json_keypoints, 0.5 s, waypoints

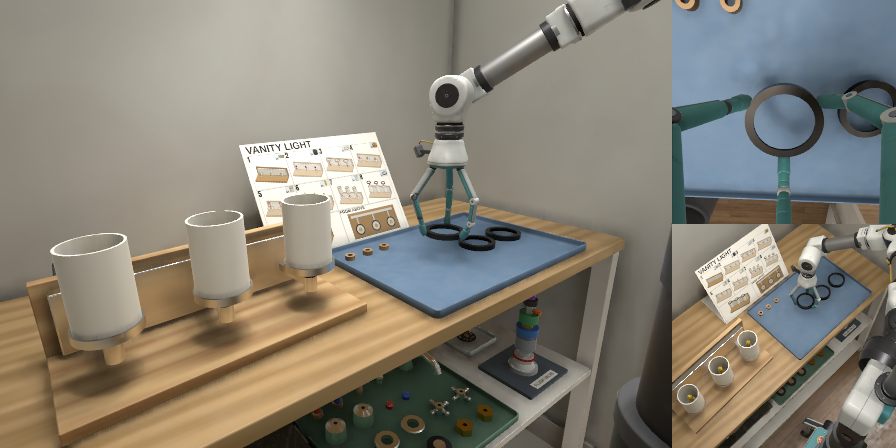R 466 -453 73, 1 0 -100, -62 -78 0, 81, tips 0 -46 199, 40 23 199, -42 24 199. Base. Camera 36 349 369, 66 -69 -30, -73 -68 -3
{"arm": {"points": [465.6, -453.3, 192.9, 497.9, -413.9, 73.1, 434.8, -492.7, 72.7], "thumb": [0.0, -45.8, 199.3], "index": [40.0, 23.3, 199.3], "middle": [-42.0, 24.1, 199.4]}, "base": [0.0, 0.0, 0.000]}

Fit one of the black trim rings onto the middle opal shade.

{"arm": {"points": [492.4, -279.7, 323.8, 519.3, -246.2, 203.8, 465.6, -313.5, 203.8], "thumb": [0.0, -34.6, 198.2], "index": [25.9, 14.0, 197.3], "middle": [-27.0, 15.8, 197.5]}, "base": [-0.1, 0.1, 0.000]}
